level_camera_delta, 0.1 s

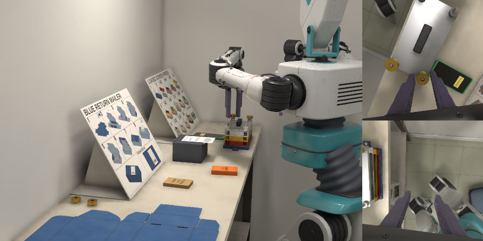R 437 413 1975, 0 100 0, 95 0 -30, 54. L 229 456 2127, 0 100 0, -94 0 -35, 35. Base. Camera 561, 0 22 97, 100 -1 0

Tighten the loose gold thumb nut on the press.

L500500500500443500500 B500500500
